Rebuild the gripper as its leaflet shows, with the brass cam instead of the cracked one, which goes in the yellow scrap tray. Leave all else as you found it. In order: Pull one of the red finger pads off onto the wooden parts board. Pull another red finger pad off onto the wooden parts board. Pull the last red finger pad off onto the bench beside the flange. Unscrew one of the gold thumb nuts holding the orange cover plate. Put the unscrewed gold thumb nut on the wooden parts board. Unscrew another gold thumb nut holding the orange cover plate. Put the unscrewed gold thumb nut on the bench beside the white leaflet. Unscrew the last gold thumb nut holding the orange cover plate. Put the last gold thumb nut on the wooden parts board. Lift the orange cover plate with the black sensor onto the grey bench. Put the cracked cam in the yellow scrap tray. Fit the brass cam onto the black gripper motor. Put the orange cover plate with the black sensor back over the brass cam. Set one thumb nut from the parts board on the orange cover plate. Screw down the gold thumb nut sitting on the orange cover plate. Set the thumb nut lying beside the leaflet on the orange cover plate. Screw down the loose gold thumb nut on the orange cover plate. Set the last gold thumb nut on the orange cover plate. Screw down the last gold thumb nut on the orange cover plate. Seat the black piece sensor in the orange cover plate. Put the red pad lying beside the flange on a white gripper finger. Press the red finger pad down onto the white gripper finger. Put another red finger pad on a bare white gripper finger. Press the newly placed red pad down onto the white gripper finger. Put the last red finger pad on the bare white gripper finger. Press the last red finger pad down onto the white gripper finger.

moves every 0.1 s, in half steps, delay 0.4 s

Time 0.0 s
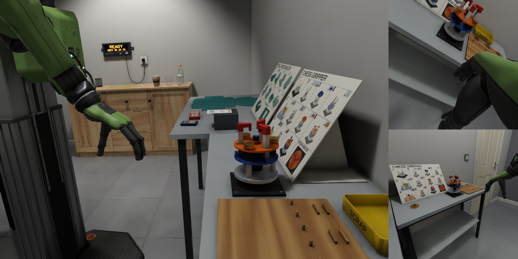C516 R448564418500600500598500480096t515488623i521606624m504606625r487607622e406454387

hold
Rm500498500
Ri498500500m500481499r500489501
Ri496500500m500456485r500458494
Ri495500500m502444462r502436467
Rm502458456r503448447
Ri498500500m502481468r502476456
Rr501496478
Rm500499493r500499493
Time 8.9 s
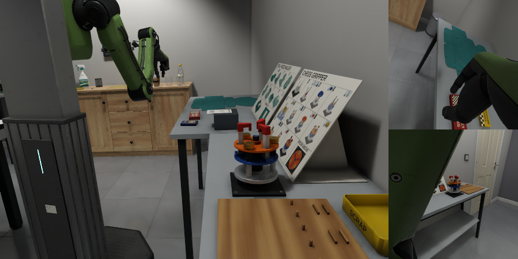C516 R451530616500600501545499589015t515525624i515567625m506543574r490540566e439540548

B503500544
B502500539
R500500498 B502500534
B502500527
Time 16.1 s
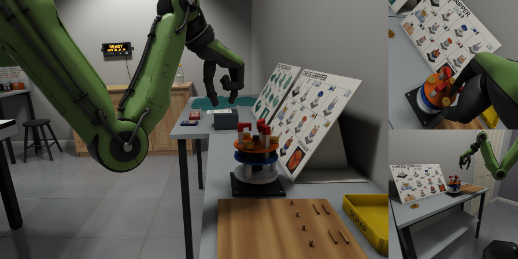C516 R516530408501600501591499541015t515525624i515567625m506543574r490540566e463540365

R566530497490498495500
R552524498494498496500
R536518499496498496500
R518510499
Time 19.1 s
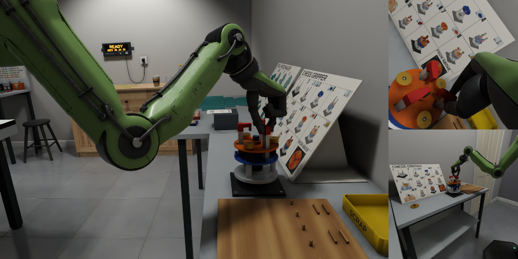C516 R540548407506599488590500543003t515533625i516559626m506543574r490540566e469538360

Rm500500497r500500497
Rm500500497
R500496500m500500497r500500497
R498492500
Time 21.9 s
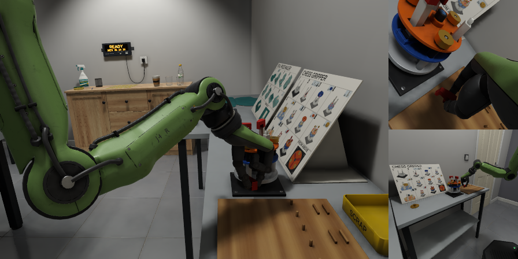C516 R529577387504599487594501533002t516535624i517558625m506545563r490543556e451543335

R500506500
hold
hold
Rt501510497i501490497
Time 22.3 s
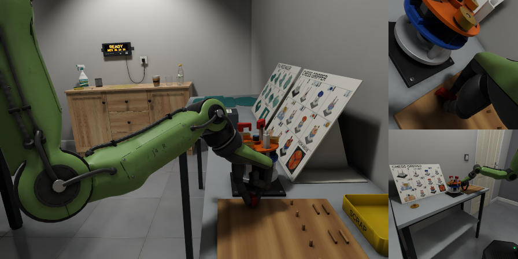C516 R529583387504599487593501536002t516535624i517558625m506545563r490543556e449544335

Rt500503499i500497499
Rt500499500i500501500
Rt500498500i500502500
Rt500497500i500503500
Rt500496500i500504500
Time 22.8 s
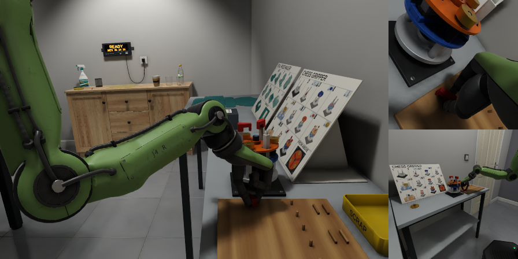C516 R529583387504599487593501536002t516534624i517558625m506545563r490543556e449544335

Rt500488500i500512500m500499505r500498504
Rt499486500i499514500m500499504r500499505
Ri499512500m500498508r500499505
Ri499506500m500500506r500499506
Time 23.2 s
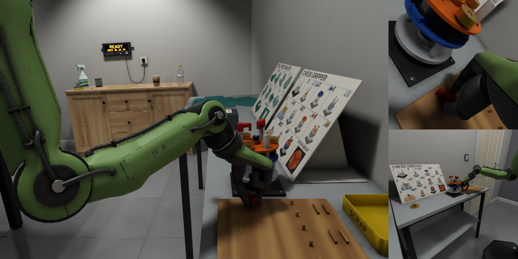C516 R529583387504599487593501536005t516532624i516561625m506545563r490543556e449544335

Rm500500506
Rr500499504
R500498500
R500488500m500500501
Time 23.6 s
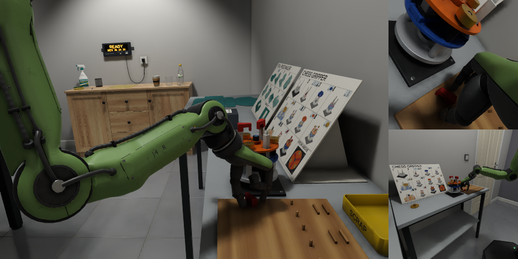C516 R529583387504599487593501536025t515519624i516575625m506543568r490542560e449544335

R500474500500502498500
R500462500500506500500
R500450502500508500500
R502428504500510500500
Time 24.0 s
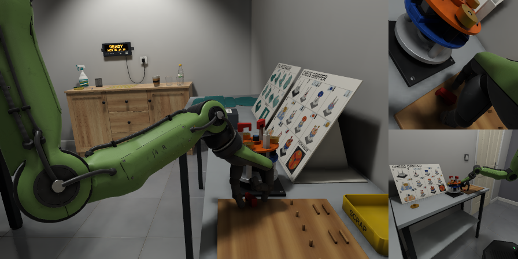C516 R529583387504599487593501536028t515517624i515576625m506543574r490541566e449544335

R501412508502512500500
R500410520506514502500
R500420530512516503500
R499434536520518502500
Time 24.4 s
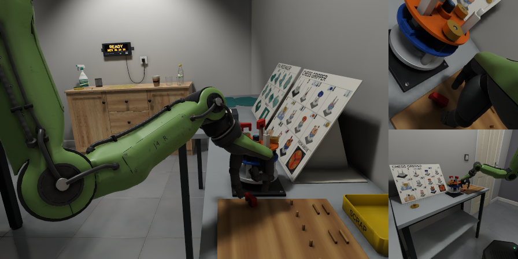C516 R529574387504599488595500532028t515517624i515576625m506543574r490541566e452543335

R501448540524520500500
R501458544528520500500
R500464548530520502500
R500466550530520502500
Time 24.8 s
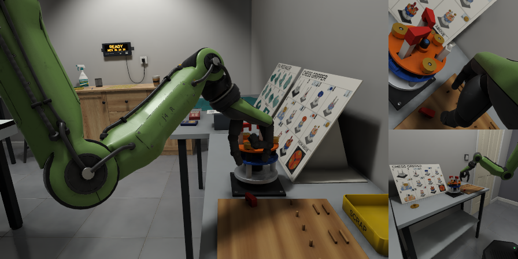C516 R529558390502600492597500523028t515517624i515576625m506543574r490541566e458542340

R500468552530518502500
R500468552532516502500
R498472550530516502500
R499490540524512502500
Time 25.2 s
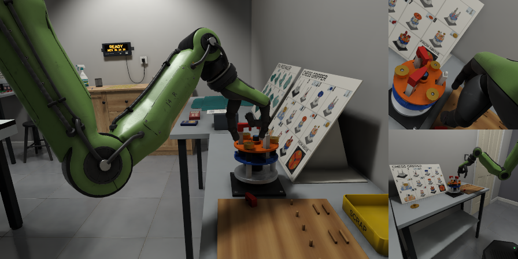C516 R529548400502599512600497508028t515517624i515576625m506543574r490541566e461542348

R500508528516506501500
R499512514508504501500
R500504504504502500500
hold
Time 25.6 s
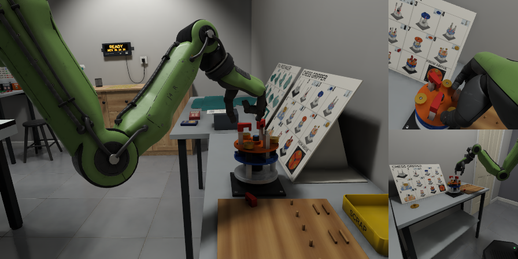C516 R529541412503594533600499495028t515517624i515576625m506543574r490541566e461542356

hold
R500510500498498500500
R500520498
R498524498498498500500
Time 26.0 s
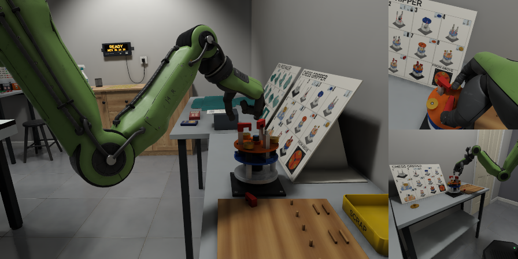C516 R529542416503591541600500491028t515517624i515576625m506543574r490541566e459543357

R498522500
R500516500
R500512500500500500500
hold
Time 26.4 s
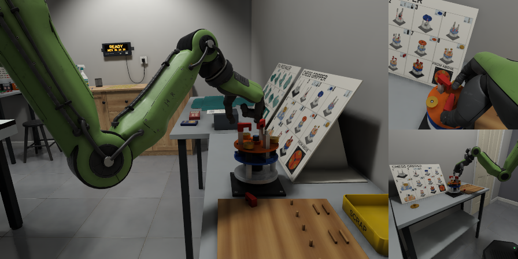C516 R529545416503592540600500492028t515517624i515576625m506543574r490541566e458543357

hold
hold
Rt500505500i500495500
hold
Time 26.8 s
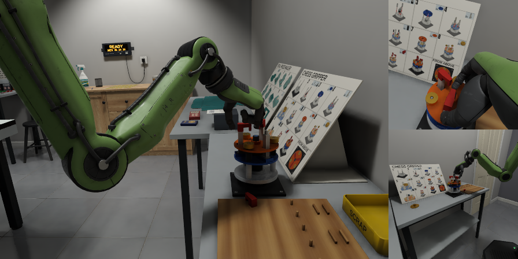C516 R529548415503592540600500493028t515517624i515576625m506543574r490541566e456544356

Ri500495500
Rt500504500i500495500
Ri500495500
Rt500503500i500495500
Rt500499500i500499500
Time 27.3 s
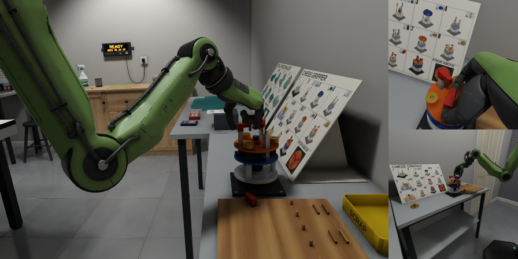C516 R529548415503592540600500493022t515521624i515572625m506543574r490541566e456544356

Rt501510498i501490497m500500499r500500499
Rt502521495i503480494m500500497r500500497
Rt503528491i504473490
Rm500500497r500500497
Rt502528491i503473490m500500497r500500497
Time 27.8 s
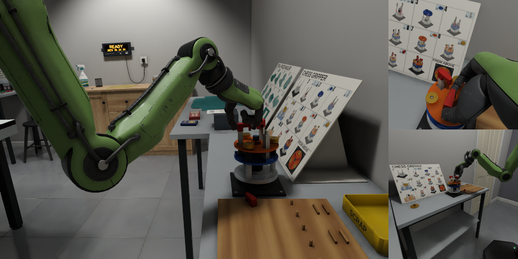C516 R529548415503592540600500493019t515522624i515569626m506543574r490541566e456544356

R500496502t502527491m500500497
R500492502m500500497r500500497
R500488500
R500484500t503527491m500500497r500501497
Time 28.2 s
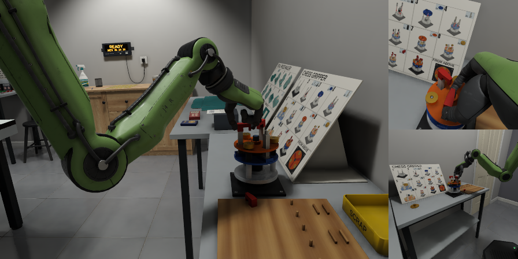C516 R529548415503592540600500493015t515525624i516568625m506543571r490541563e456544356

R500482500
R498486500m500500497r500501498
R500484500
R500478500500502500500m500501498r500501499
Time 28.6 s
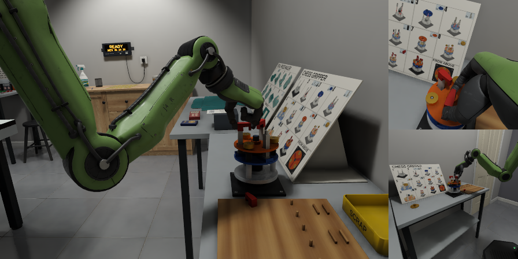C516 R529548416503592539600500493015t514525624i515568625m506543568r490541559e456544356

R500480500
hold
hold
hold
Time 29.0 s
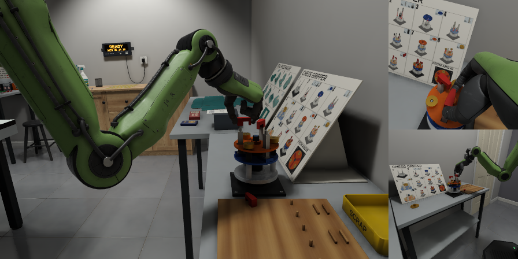C516 R529544416503592540600500493015t515525624i515568625m507543564r490542557e458543357

R496518472500508500500t502523493i504476492m500501499r500501499
R491538439500516500500t502520494i504479493
R486552417500520498500t502518495i504481494
R487556409500522498500t502517496i503482495
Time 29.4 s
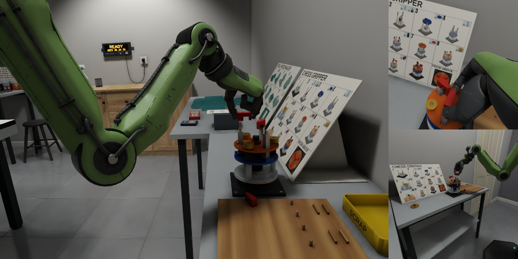C516 R529541415503592540600500492016t515525624i515568625m507544563r490543556e459542358

R487560405500524500500t502516496i502483495
R489564409500522502500t501515496i501484495
R490576421500516502500i502485496
R493586433500510502500i502485496
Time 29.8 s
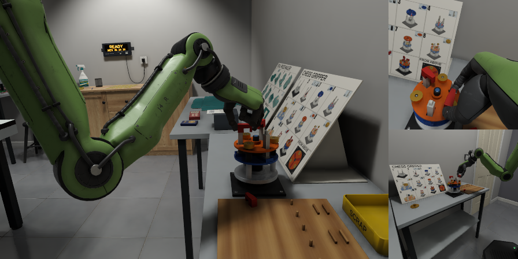C516 R528548405507592539598499483017t515525624i516568625m506545562r490544555e455544345

R495590456500500500500t501514497
R498584476500490498500
R499566490498488498500t502514497
R500546496498492500500i502486497
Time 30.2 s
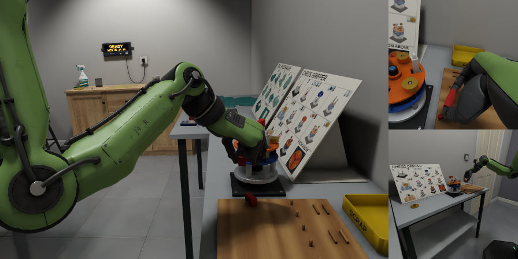C516 R525565385513592538594500467017t515524624i515568625m506545562r490544555e446539319

R500528500500496500500
R500516500
R500506500
hold
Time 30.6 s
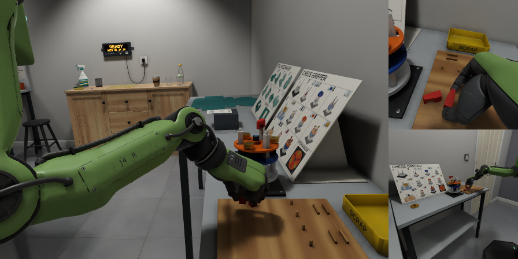C516 R524579380511592538596500472017t514524624i516568625m506545562r490544555e442538316

hold
Rt500507498i500493498
Rt500499500i500499500
Rt500498500i500501500
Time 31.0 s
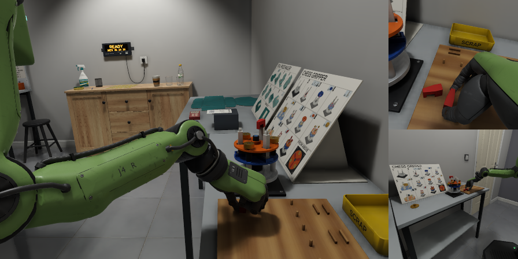C516 R524584380510592539597500474017t515524624i516568626m506545562r490544555e441539316

Rt500497500i500503500
Rt500497500i500504500
Rt500494500i500508500m500499503r500499502
Rt500496500i500506500m500499506r500499505
Rm500500507r500499505
Rm500500506r500499505
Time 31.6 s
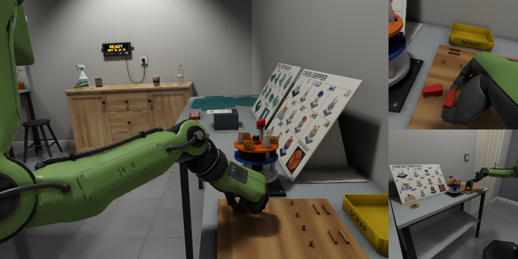C516 R524584380510592538596500474022t515521624i516571626m506545562r490544555e441539316

Rm500500505r500499505
R500494500m500499504r500499504
R500482500500502500500m500499503r500499504
R500466500500504500500r500499502
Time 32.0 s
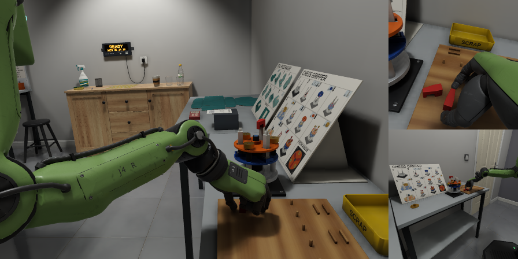C516 R524584380510592538596500474028t515517624i516577626m507545569r490542560e441539316

R500454502500508500500
R500438502500512500500
R498418502500516500500
R500402506500518500500
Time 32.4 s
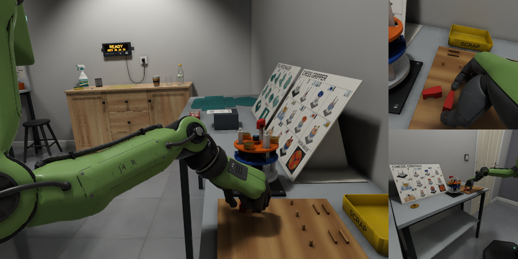C516 R524581380511592538596500473028t515517624i516577626m506543574r490541565e441539316

R505398516502520502500
R508414525498512502500
R510444527492494499500
R510468527486480497500
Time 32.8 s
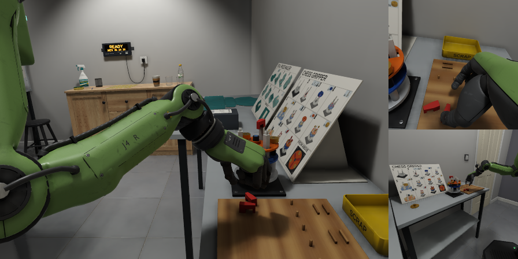C516 R524566380514592538593500464028t515517624i516577626m506543574r490540566e445537315

R508478525482472495500
R508482525480470494500
R510484527480470494500
R510486531482470495500
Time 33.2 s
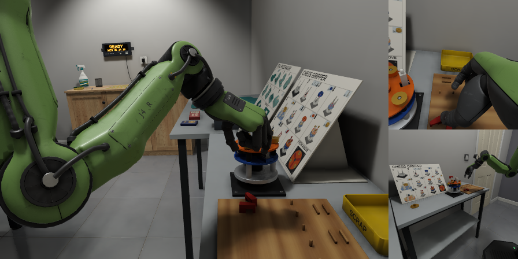C516 R526551384515593534592499461028t515517624i516577626m506543574r490540566e454538323

R510488533482470495500
R510490533483468493500
R512490533483468493500
R511490535482470495500
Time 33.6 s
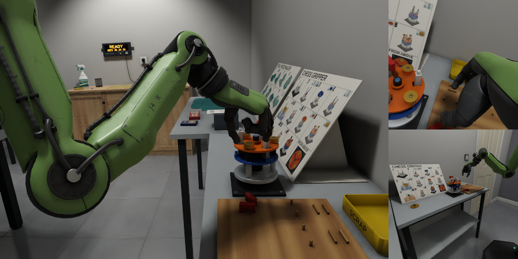C516 R528547389513596524598491483028t515517624i516577626m506543574r490540566e457540330

R511492537482470495500
R511492537482470495500
R511492535482470495500
R509492535482470495500
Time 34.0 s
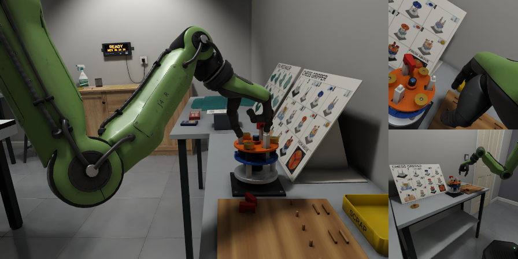C516 R530545396513598514599486507028t515517624i516577626m506543574r490540566e459541338

R509492535482470495500
R509492535482470495500
R509492535480470494500
R509492535480470494500
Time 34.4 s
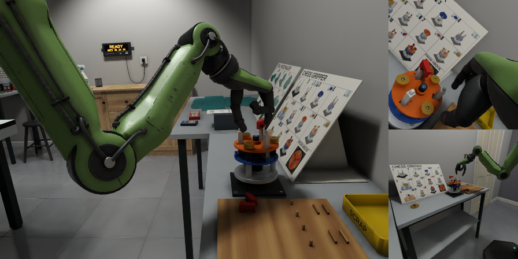C516 R533543404515599502593485533028t515517624i516577626m506543574r490540566e462541351

R509492535482470495500
R509492535482470495500
R509492535482470495500
R509494535482470495500
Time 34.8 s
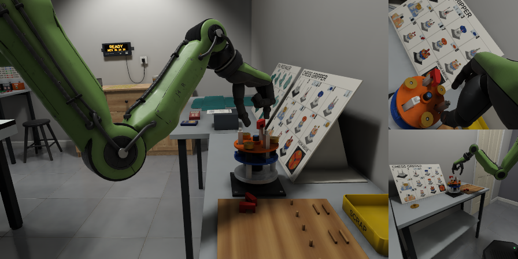C516 R535542410518598493584488552028t515517624i516577626m506543574r490540566e464540358

R510496533482470495500
R508502529484474497500
R504514522488480497500
R503518514494488498500
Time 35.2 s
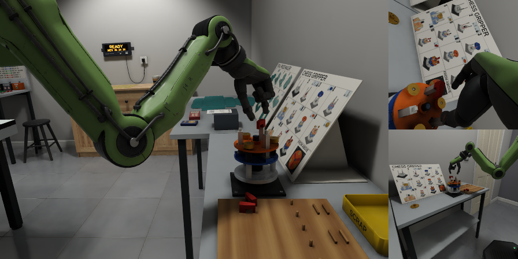C516 R538540416525596485570493571028t515517624i516577626m506543574r490540566e466538367

hold
hold
hold
R500512502
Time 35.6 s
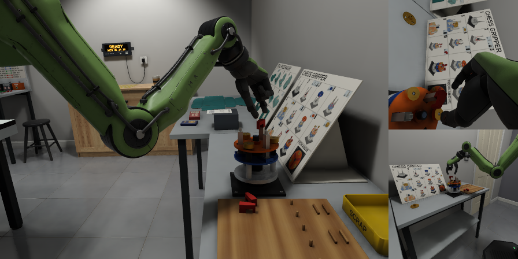C516 R540542422530593479557500582028t515517624i516577626m506543574r490540566e467536373

R500522502
R500524500500500502500
R500518500
R500516500
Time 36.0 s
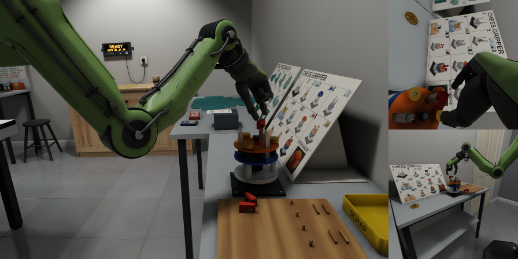C516 R540542422531593480556500583028t515517624i516577626m506543574r490540566e467537373

R498512500
R498506500
R500502500
hold
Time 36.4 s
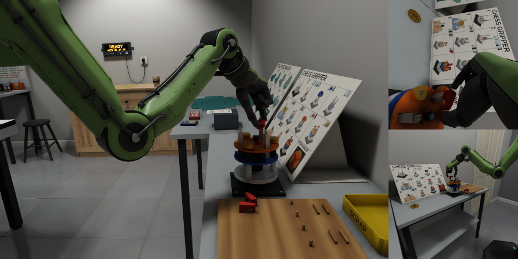C516 R540547422530593479556500583028t515517624i516577626m506543574r490540566e465538372

hold
Rt500504500i499495499
Rt500505500
Ri499495500
Rt500504500i500496500
